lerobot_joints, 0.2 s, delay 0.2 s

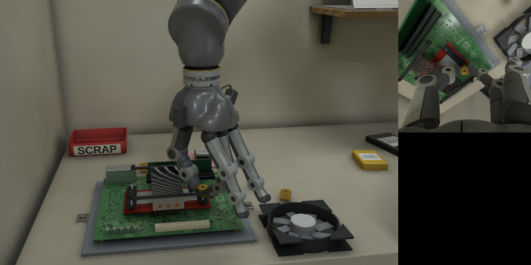R joints -6 33 15 110 -24 45 -158, 541 155 70, -2 0 -100, -99 11 2, 16, tips 0 -21 175, 30 102 174, 0 18 177, -30 98 175. Torso joints 764. Base. Camera 202 707 398, 50 -80 -34, -85 -53 0
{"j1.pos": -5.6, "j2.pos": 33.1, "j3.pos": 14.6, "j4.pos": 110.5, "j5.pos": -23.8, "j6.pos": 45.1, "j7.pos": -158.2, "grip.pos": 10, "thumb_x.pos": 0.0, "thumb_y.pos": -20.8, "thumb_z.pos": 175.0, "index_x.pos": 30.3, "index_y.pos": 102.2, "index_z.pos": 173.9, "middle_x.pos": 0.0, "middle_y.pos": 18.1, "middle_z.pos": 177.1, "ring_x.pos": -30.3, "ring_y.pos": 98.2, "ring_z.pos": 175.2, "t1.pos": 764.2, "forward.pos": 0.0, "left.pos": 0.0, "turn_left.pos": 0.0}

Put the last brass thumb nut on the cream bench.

{"j1.pos": -4.6, "j2.pos": 30.3, "j3.pos": 15.5, "j4.pos": 110.4, "j5.pos": -23.8, "j6.pos": 48.4, "j7.pos": -160.0, "grip.pos": 1, "thumb_x.pos": 0.0, "thumb_y.pos": -7.8, "thumb_z.pos": 170.3, "index_x.pos": 30.3, "index_y.pos": 108.0, "index_z.pos": 170.0, "middle_x.pos": 0.0, "middle_y.pos": -1.9, "middle_z.pos": 169.0, "ring_x.pos": -30.3, "ring_y.pos": 97.1, "ring_z.pos": 175.8, "t1.pos": 764.3, "forward.pos": -0.1, "left.pos": 0.0, "turn_left.pos": 0.0}
